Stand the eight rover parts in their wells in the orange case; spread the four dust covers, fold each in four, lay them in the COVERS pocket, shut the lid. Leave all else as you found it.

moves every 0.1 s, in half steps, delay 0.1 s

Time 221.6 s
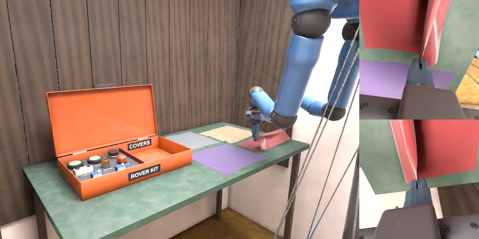C514 R652608621505600494438508578002e681564550 L597608578504600494562493422002e600560501

R478526532490500492500 L476526534490500492500
R480530529490500492500 L478530530488500491500
R483530522490500492500 L479530527489500490500
R485526518490500492500 L484528524492500491500
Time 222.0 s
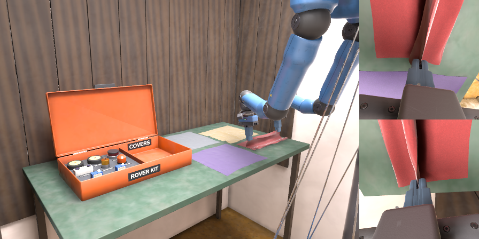C514 R647614628511598486438518577002e675562562 L592614585511598486562482423002e596555513

R491520515494500494500 L489520516494500494500
R494512509496500498500 L492512510496500498500
R497504502 L496506505
R500500500500500500500
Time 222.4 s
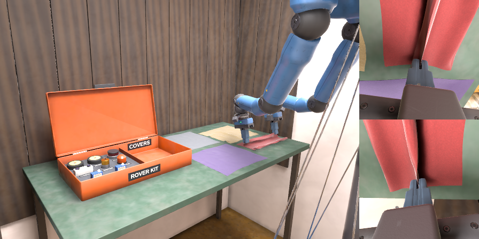C514 R645618630515597481439524576002e671559569 L589618589515597481561476424002e593550521

L500498500500500500500
hold
hold
R494506509509500506500 L494506506509500506500
R489510516518500515500 L490510511517500513500
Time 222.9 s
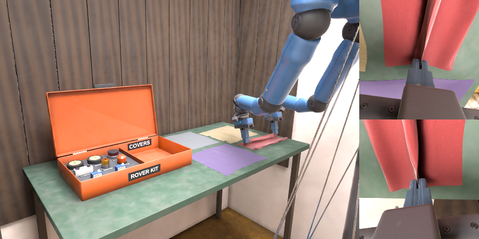C514 R645618630515597481439524576002e671559570 L589618589515597481561476424002e593549522

R491510515520500513500 L489510509518500515500
R494506513516500511500 L493508507515500512500
R497504507509500506500
L498502501
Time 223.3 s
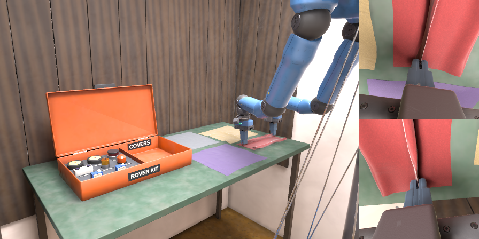C514 R643620634506600493438509578002e673561565 L587620591506600493562491422002e595553517

hold
hold
R500498500500500500528 L499498498501500502528
L499498498
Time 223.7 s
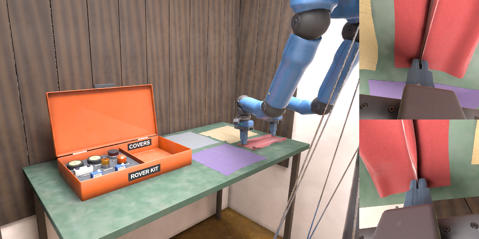C514 R643621634505600494438507578002e674561565 L587621592505600494562492422002e595553516

hold
hold
hold
hold
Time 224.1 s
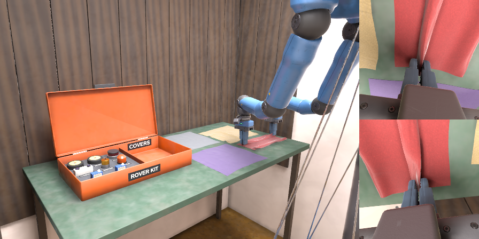C514 R643621634505600494438507578015e674561565 L587621591505600494562493422016e595553516

R500500500
hold
hold
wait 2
R496504500506500506500 L501504502505500504500
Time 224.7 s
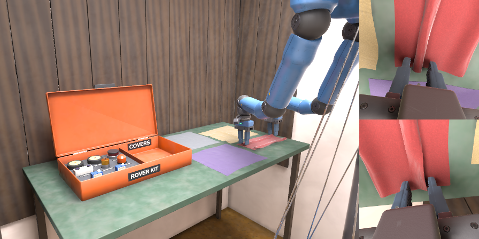C514 R643621634505600494438507578030e674561565 L587621591505600494562493422030e595553516

R489506502511500510500 L499510503510500508500
R491508501511500510500 L499510503511500510500
R494508501509500506500 L499506506510500508500
R495508503 L495504508
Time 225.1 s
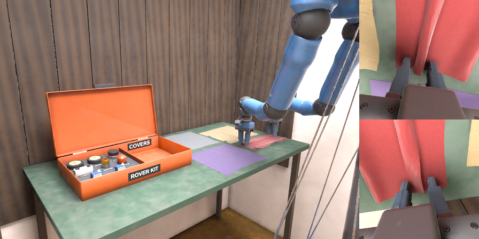C514 R641622634499600500437499578030e675562562 L587622592500600500563500422030e596555513

R494506506 L494502509
R492502510 L492500510
R492500510 L492500510
R494500509 L494498509
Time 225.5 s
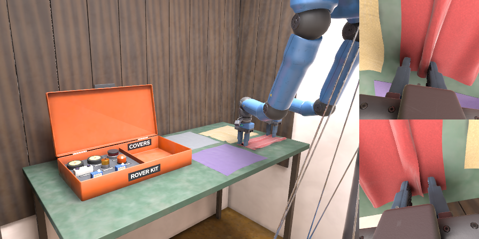C514 R640623636498600502438497578030e675562562 L585623594498600502563503422030e596555514

R494500509 L494498509
R492500510 L493500507
R492500510 L493500507
R492500510 L494500509
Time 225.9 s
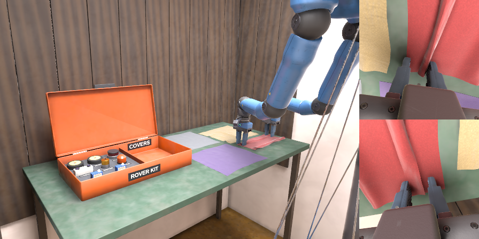C514 R638623638498600502438497578030e673561565 L584623596498600502562503422030e596553516

R491500508 L494500509
hold
hold
R500500500
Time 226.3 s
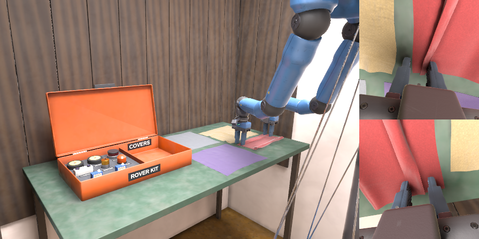C514 R637623639499600502438498578030e672560566 L583623597498600502562503422030e595552518

hold
hold
hold
R500492500 L496500505
R502486499 L492500510
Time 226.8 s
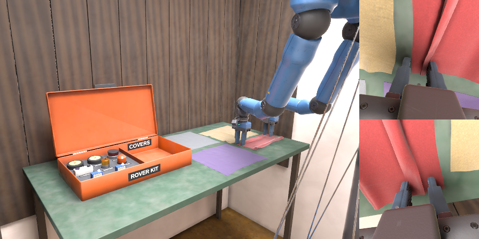C514 R637623639498600502438497578030e672560566 L583623597498600502562503422030e595552518

R506490494 L490498511
R510496489497500499500 L490498511
R513498487 L492498510
R513498487500500500500 L492498510
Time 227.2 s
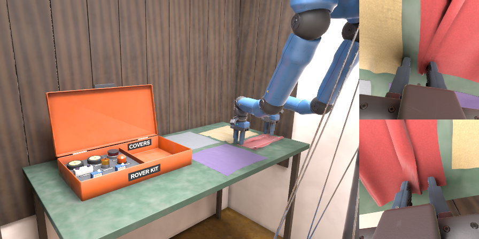C514 R638621638499600501437498578030e673561565 L581623600498600502563503422030e594551521

R512500488 L492500510
R511500491 L492500510
R507500493 L496500505
hold
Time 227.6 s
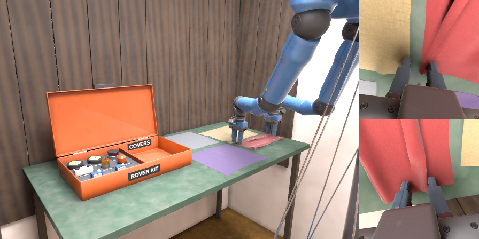C514 R640621636498600502437498578030e675562562 L579623602498600502562503422030e593549523

L500498500
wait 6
R500500500500500500476
hold
hold
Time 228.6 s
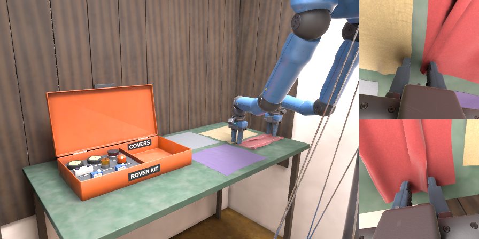C514 R641621635499600501437498578030e675562562 L579623602498600502563503422030e593548523

R500500500
hold
hold
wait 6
R501504497
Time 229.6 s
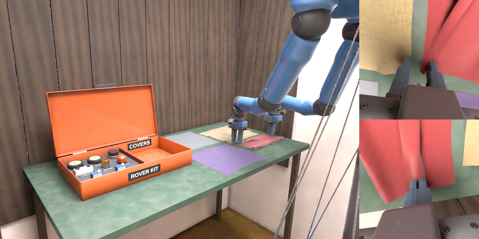C514 R641622636499600501437498578003e675562562 L579623602498600502562503422030e593548523

R501508497
R500508500
R500506500
R500504500
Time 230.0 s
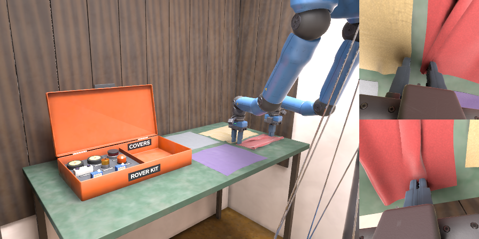C514 R641623635499600501437498578003e675562562 L579623602498600502562503422030e593548523

hold
hold
R500502500500500500533
hold
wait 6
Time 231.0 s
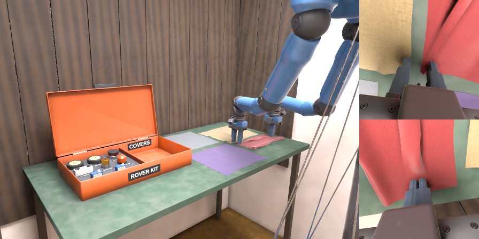C514 R641623635499600502437498578008e675562562 L579623602498600502562503422030e593548523

hold
hold
hold
hold
R502490499 L502486499
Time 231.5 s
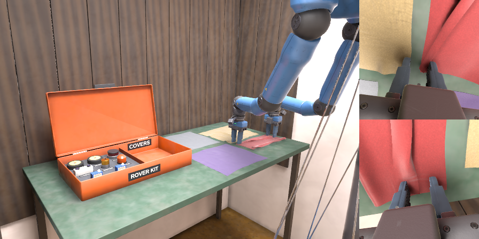C514 R641623635499600502437498578036e675562562 L579623602498600502563503422030e593548523

R502478496 L502470496
R506466494 L508462483
R511458491499500498500 L514460466
R518452487 L518458456
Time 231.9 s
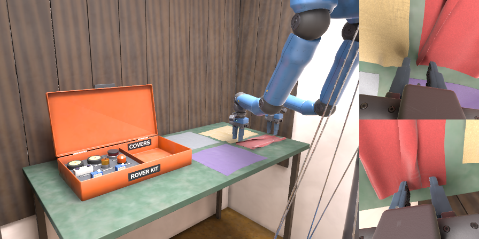C514 R642618635499600501437498578036e676562561 L580616600498600502562503422030e594551521

R520454483 L519460455499500498500
R522458482499500498500 L521462454
R521460485 L521464454497500499500
R516464488 L518470461
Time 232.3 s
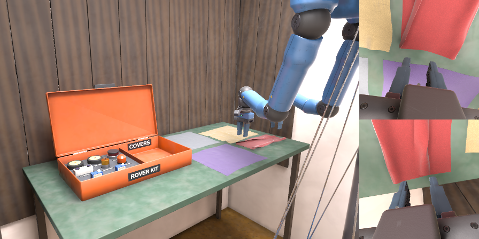C514 R646608631500600501437499578036e677563558 L584607589499600502563502422030e596556511

R513472490497500499500 L515474467
R512480493 L510480475499500498500
R509486495 L506486482
L504494491
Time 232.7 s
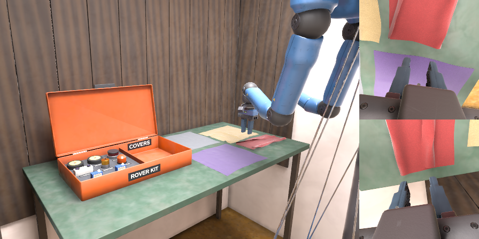C514 R649602629500600500437500578036e678563557 L587602583499600502563502422030e597559505

L502498499497500499500
hold
L500500500
R500498500500500500540 L500500500500500500540
